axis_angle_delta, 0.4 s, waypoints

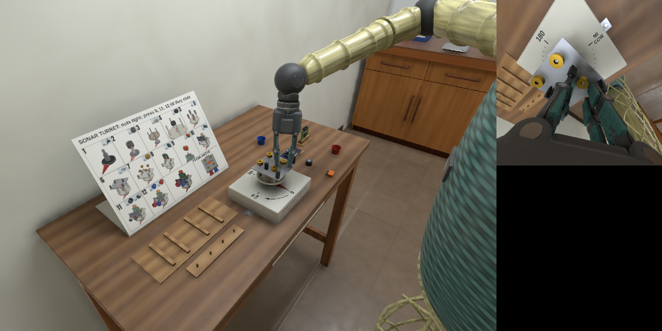R 568 -212 148, -13 24 -96, -88 -47 0, 25. Base. Camera 238 427 648, 47 -65 -59, -81 -58 0

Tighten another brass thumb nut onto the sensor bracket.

position: -0.4 0.2 2.5; rotation: -0.19 -0.16 0.97 13.8; gripper: 2.6
base: 0.0 0.0 0.0
